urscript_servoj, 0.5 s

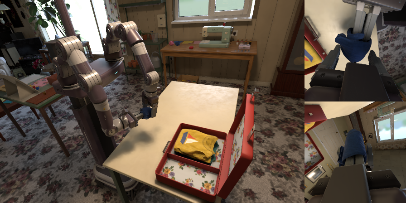R joints 15 51 85 44 -77 -87 -172, 403 -59 184, 48 88 -5, -87 48 15, 7. L joints -29 52 22 74 9 41 -96, 420 -34 184, -19 -1 -98, -86 47 17, 80. Torso joints 844. Base. Camera 854 -727 770, -42 73 -54, 89 44 -11
servoj([0.2686, 0.8983, 1.4797, 0.7636, -1.3413, -1.5182, -2.9946]) # right
rq_move(235) # right
servoj([-0.5014, 0.9005, 0.3926, 1.2973, 0.1493, 0.7231, -1.6824]) # left
rq_move(38) # left
set_torso([0.844])
set_base([0.000, 0.000, 0.0000])

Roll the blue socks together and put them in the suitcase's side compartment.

rq_move(241) # right
servoj([-0.5025, 0.8880, 0.4028, 1.3121, 0.1537, 0.7044, -1.6952]) # left
rq_move(46) # left
